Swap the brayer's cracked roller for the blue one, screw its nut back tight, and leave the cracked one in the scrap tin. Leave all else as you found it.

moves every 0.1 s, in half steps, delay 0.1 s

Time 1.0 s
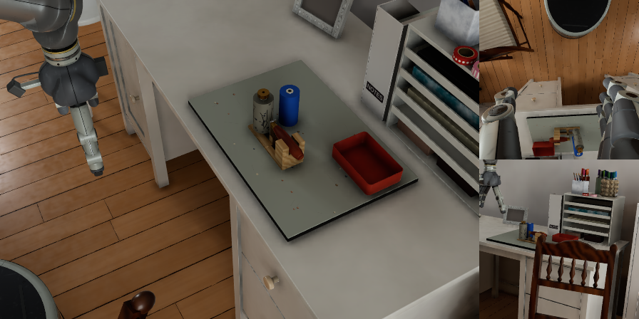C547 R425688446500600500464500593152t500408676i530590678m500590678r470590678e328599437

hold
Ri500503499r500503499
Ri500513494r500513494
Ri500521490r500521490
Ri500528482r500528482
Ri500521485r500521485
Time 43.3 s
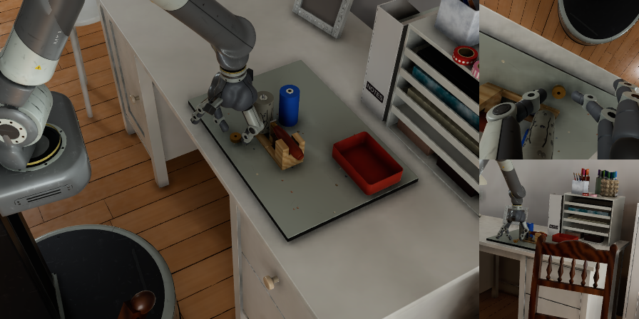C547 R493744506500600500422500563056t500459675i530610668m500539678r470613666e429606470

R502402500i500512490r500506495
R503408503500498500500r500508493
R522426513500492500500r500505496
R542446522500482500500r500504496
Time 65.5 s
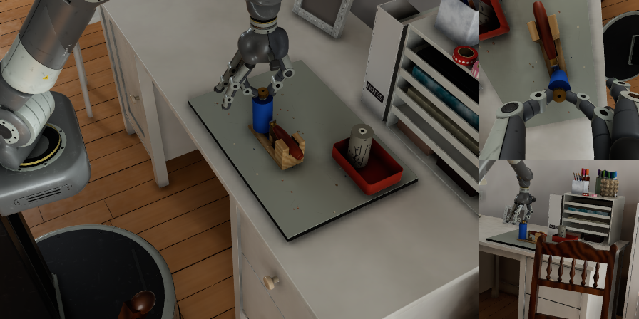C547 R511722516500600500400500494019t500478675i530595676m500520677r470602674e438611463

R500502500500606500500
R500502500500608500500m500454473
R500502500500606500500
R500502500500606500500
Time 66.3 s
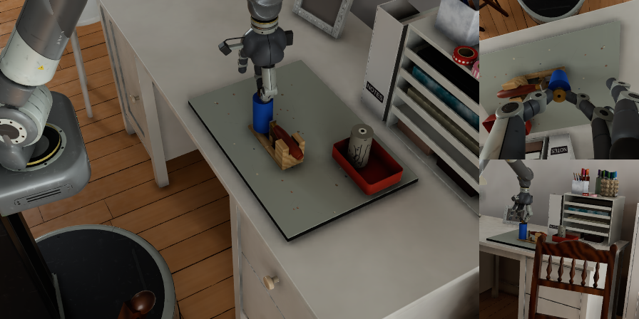C547 R511722516500600500498500600019t500478675i530595676m500520677r470602674e434609472

R500502500500606500500
R498502500498606500500
R498502500498606500500
R498502500500606500500
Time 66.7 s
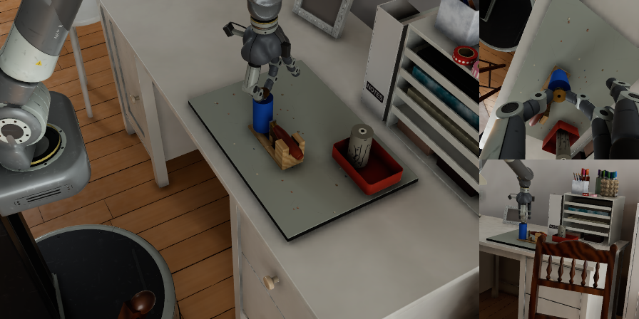C547 R511722516500600500571500570019t500478675i530595676m500520677r470602674e432608477

R498502500500606500500
R500502500500604500500
R500502500500604500500
R498502500500602500500
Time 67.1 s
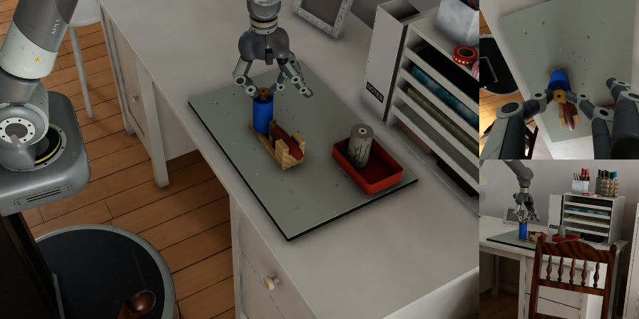C547 R511723516501600500600499498018t500478675i530595676m500520677r470602674e430608481

R498502500502600500500
R498502500502600500500
R498502500500602502500
R500502500500604502500e499502512
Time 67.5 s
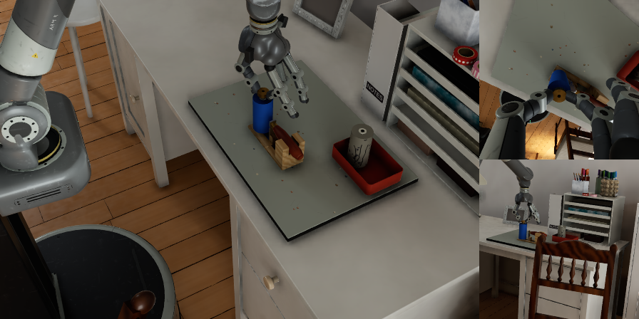C547 R511723516500600500570500429019t500478675i530595676m500520677r470602674e429608485

R500502500500606500500
R498502500500606500500
R500502500500606500500
R500502500502606500500
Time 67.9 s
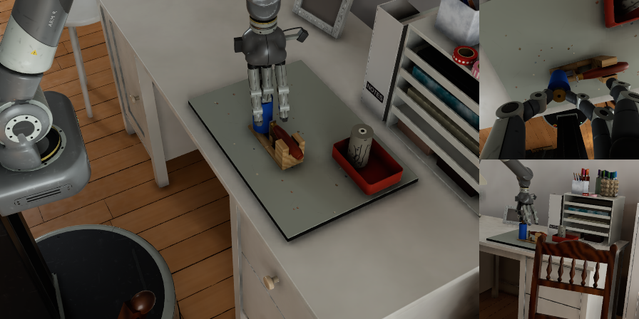C547 R511723516500600500497500400018t500478675i530595676m500520677r470602674e427608488

R500502500502606500500
R500502500500606500500
R500502502500606500500
R500502502500606500500
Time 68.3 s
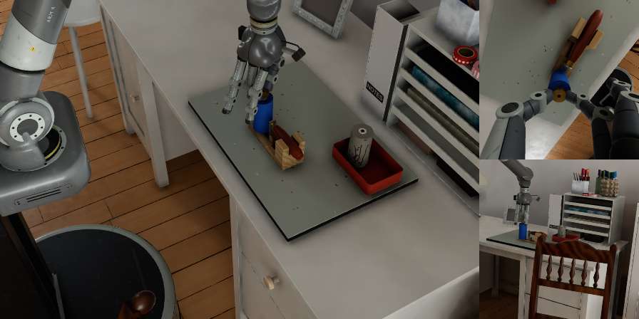C547 R511723516500600500425500433018t500478675i530595676m500520677r470602674e426608493

R500502500500604500500
R502502500500602500500t500526488m500460479r500506497
R500502502500570500500t500511496m500482493r500502499
R500502500500528500500t500499500m500500501r500499500
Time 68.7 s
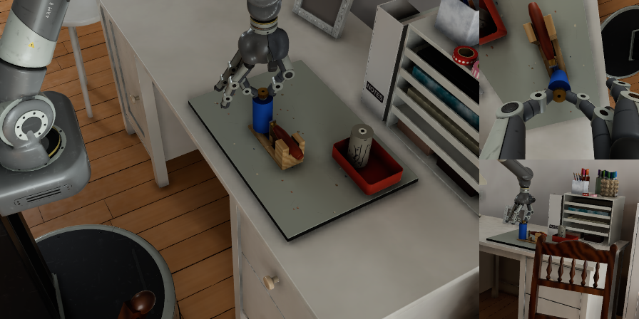C547 R511723516500600500400500497019t500478675i530595676m500520677r470605672e424609497

R500502500500504500500t500498500m500501500r500497502
R500502500500494500500t500497500m500503500e498502508
R500502500500460500500t500497500m500503500r500497502e500500502
R500502500500420500500t500495500i500512494m500506500r500509494
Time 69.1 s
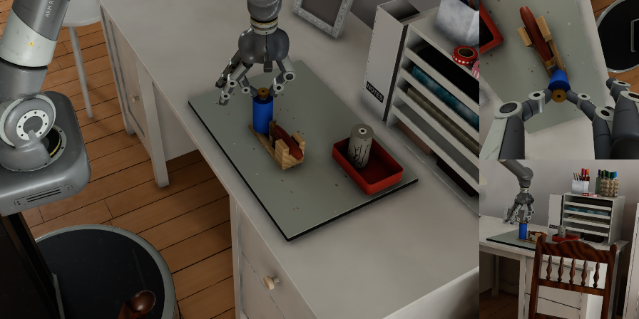C547 R511723516500600500401500487026t500474675i530595676m500523678r470602674e424609498

R500500498500402500500t500494500i500520489r500514491
R500498500500398500500i500520488r500512492
R500498500500396500500t500498500i500517488r500514489
R500498500500396500500i500512491r500512490
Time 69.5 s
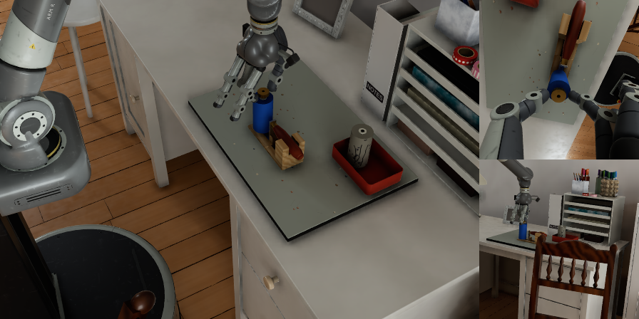C547 R511723516500600500438500422036t500469675i530615664m500528678r470615665e426608494

R500500500500398500500i500509493
R500500500500398500500r500509492
R500500500502398500500r500505496
R500498500502398500500i500501499r500505496
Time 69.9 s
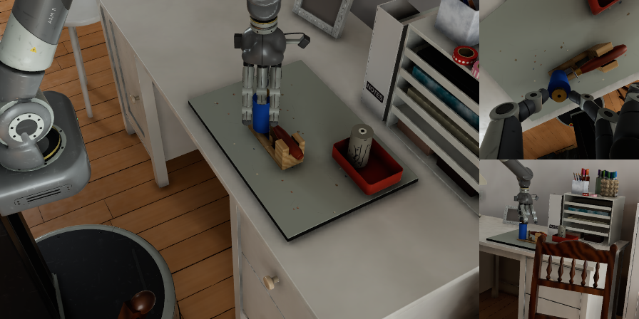C547 R511723516500600500512500401036t500469675i530623658m500528678r470622660e427608489

R500498500500398500500
R500500500500398500500
R500500498500398500500i500502498
R500500498500398500500
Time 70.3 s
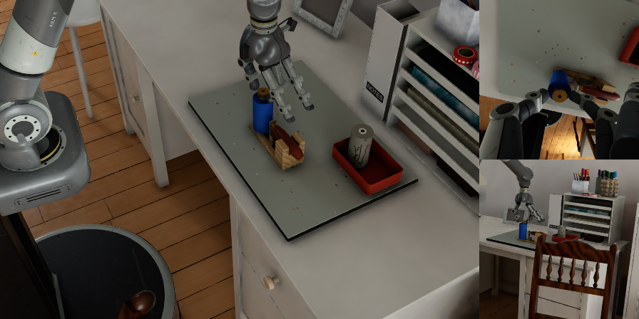C547 R511723516500600500578500438036t500469675i530623658m500528678r470623658e429608486

R500498500500398500500
R500500500500398500500
R500500500500398500500
R500500500500400500500
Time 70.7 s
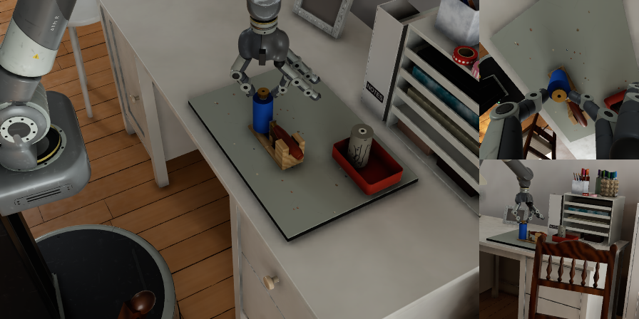C547 R511723516500600500599500512036t500469675i530623659m500528678r470623658e430608482

R500500500500398500500
R500500500500398500500
R500500500500398500500
R500500500500398500500
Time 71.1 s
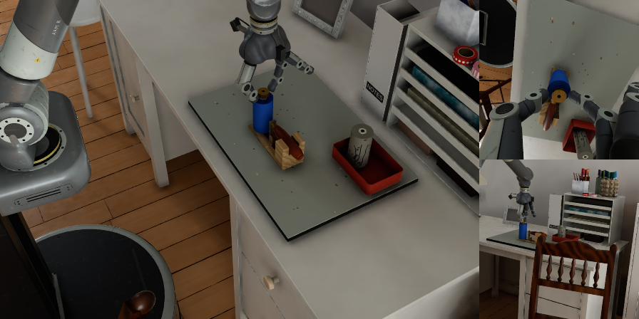C547 R511723516500600500562499578036t500469675i530623659m500528678r470623658e431608478

R500500498498398500500
R500500500498398500500e512506476
R500500500500398502500
R500500498500400502500
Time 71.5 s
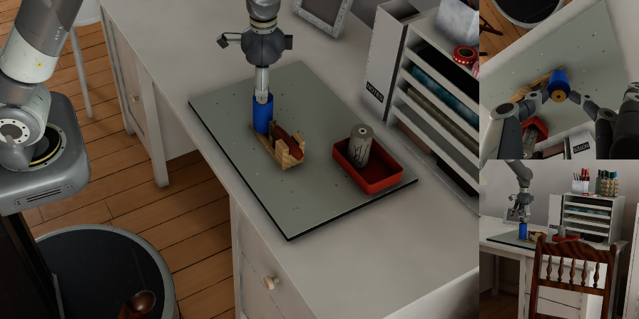C547 R511723516500600500489500599036t500469675i530623659m500528678r470623658e434609473

R500500500500398500500
R498500500500398500500
R500500500500402500500
R500500500500404500500
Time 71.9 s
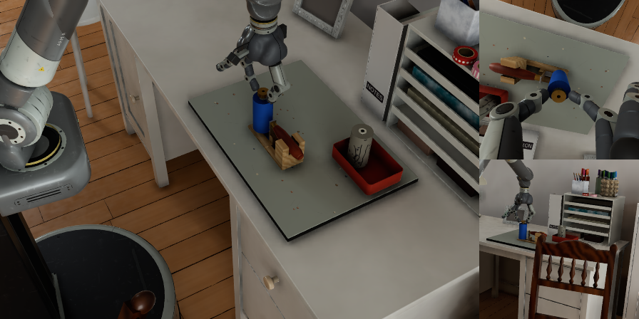C547 R511723516500600500423500563036t500469675i530623659m500528678r470623658e435610469

R500500500500404500500e514508472
R500500500500402500500t500499500i500502498
R502500498500428500500t500508500m500491500
R500500502500468500500t500502500m500495499r500501499
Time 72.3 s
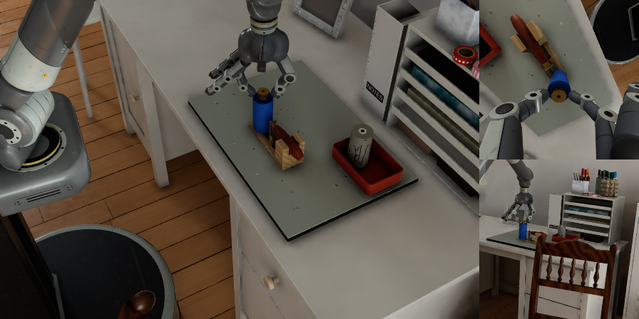C547 R511723516500600500400500501034t500469675i530622659m500527678r470623658e438611464

R500500502t500513497i500499500m500479493r500498501
Rt500504500i500503497m500496500r500502498
Rt500500501m500503502
Rt500510497i500504497m500486495r500503497
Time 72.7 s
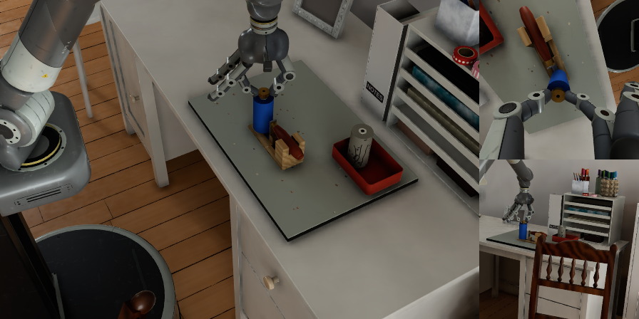C547 R511723516500600500400500498023t500474675i530620661m500521678r470621661e438611464

Rt500521491i500499501m500466483r500499501
Rt500529486i500494504m500455473r500494505
R500500500500510500500i500491507m500457475r500493506
R500498500500548500500t500529486i500492506m500456474r500492506
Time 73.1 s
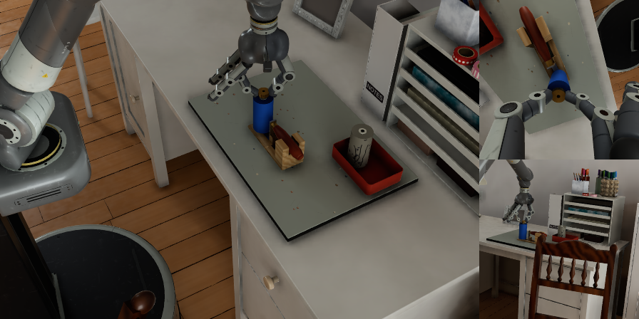C547 R511723516500600500400500501019t500477674i530616664m500519676r470616664e438611464

R500498500500584500500t500529487i500492505r500493505
R502498502500600500500i500492505
R502498502500604500500i500492505r500499501
R500498500500602500500i500492505
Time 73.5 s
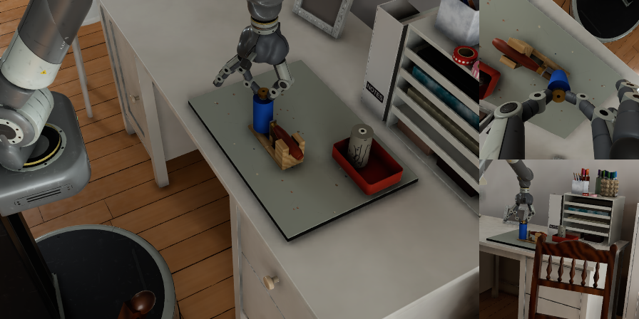C547 R511723516500600500425500566019t500477674i530607670m500519676r470607671e436610469

R500498500500602500500i500492504r500501499
R500498500500604500500
R500498500500602500500
R500498498500602500500i500495502r500497502
